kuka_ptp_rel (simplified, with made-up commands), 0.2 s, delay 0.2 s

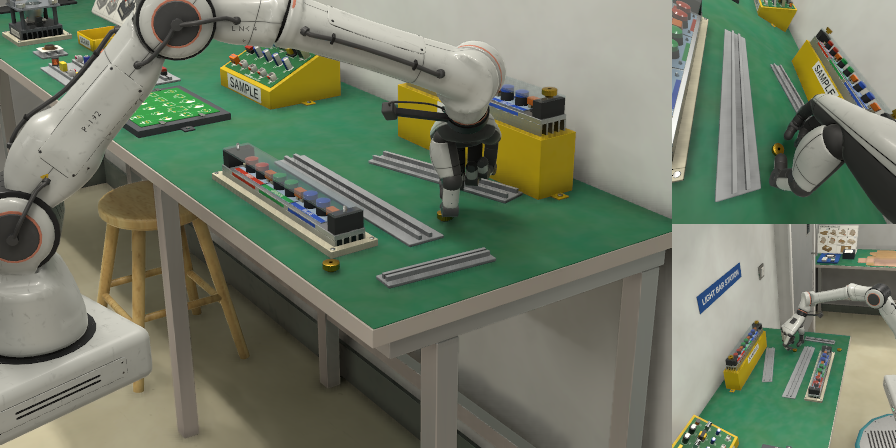R joints 36 35 76 19 78 -115, 664 -262 20, 1 1 -100, 75 66 2, 17, tips 24 39 155, 24 94 156, 9 62 105, -14 57 94, -30 55 85. Torso joints 334. Base. Camera -588 -1281 688, 64 66 -39, 71 -71 -3

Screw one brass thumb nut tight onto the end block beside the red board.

PTP_REL {A1 -0.08, A2 -0.16, A3 0.94, A4 0.68, A5 -1.37, A6 -0.41}
GRIP(17.3)
